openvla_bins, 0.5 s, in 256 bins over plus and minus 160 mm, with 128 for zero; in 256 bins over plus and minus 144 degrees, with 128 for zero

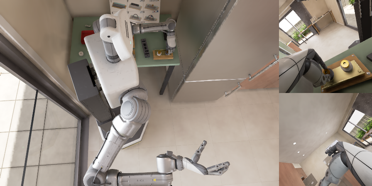R 334 267 756, 79 -60 11, 53 59 -61, 104, tips 9 -10 133, 25 112 135, 7 113 135, -11 113 131. L 240 -351 1439, -3 36 93, -24 -91 35, 6, tips 16 -36 133, 16 -69 135, 7 -47 76, -11 -44 68. Base. Camera 1263, 2 -36 -93

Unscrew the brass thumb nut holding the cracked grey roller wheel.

128 127 128 128 128 128 255 128 128 128 128 128 128 128 128 128 128 128 128 128 128 128 128 125 120 0 128 128 129 128 129 126 128 128 124 128 127 124 128 128 128
